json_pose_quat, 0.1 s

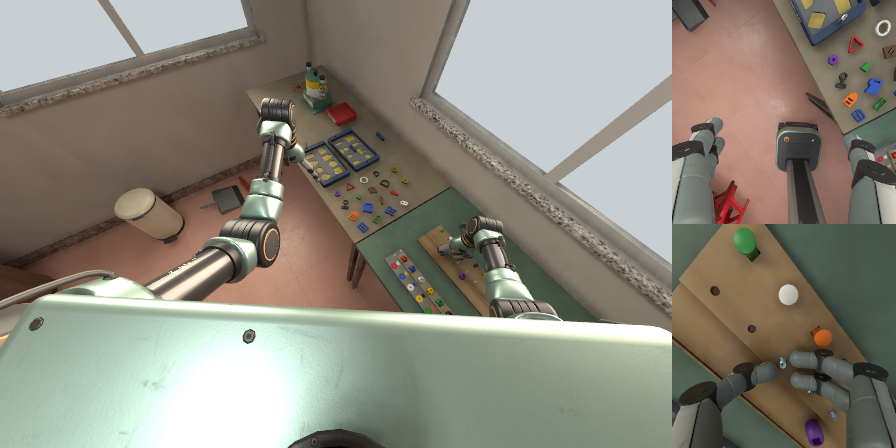R 446 -431 11, 0 0 -100, -5 -100 0, 11, tips 0 -15 129, 12 14 130, -12 14 130. L 598 165 261, 0 0 -100, 0 -100 0, 126, tips 0 75 145, 12 -74 147, -12 -74 147. Base. Camera 118 2 852, 47 2 -88, 5 -100 0
{"right": {"position": [0.446, -0.431, 0.011], "rotation": [0.001, -1.000, 0.027, -0.001], "gripper": 0.011, "thumb": [0.000, -0.015, 0.129], "index": [0.012, 0.014, 0.130], "middle": [-0.012, 0.014, 0.130]}, "left": {"position": [0.598, 0.165, 0.261], "rotation": [0.000, -1.000, 0.000, 0.001], "gripper": 0.126, "thumb": [0.000, 0.075, 0.145], "index": [0.012, -0.074, 0.147], "middle": [-0.012, -0.074, 0.147]}, "base": [0.000, 0.000, 0.000]}

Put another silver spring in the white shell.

{"right": {"position": [0.446, -0.431, 0.010], "gripper": 0.003, "thumb": [0.000, -0.010, 0.129], "index": [0.012, 0.009, 0.130], "middle": [-0.012, 0.010, 0.130]}, "left": {"position": [0.599, 0.164, 0.261]}}
